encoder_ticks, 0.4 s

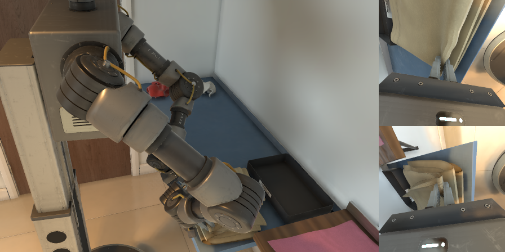R joints 56 24 -142 106 27 -71 15, 382 -170 52, 59 7 -81, -80 -10 -59, 10. L joints 54 -13 -132 87 -83 -65 132, 360 34 51, 59 7 -80, -80 -10 -60, 9. Torso joints 929. Base. Camera 126 -832 924, 20 81 -56, 98 -21 5
2685,2325,432,3259,2352,1239,2214,10,2665,1897,541,3034,1102,1307,3549,9,929,0,0,2048

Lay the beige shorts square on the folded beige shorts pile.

2668,2353,479,3265,2347,1251,2168,25,2676,1902,549,3046,1102,1319,3543,23,928,0,0,2048
